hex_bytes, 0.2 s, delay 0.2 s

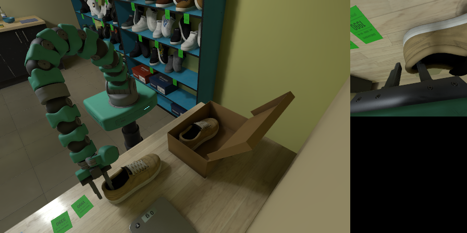R -284 667 333, 35 83 -44, 72 6 69, 38. Camera 750, -2 66 75, 100 3 0

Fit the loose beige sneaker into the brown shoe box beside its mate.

800800800800800800FFE
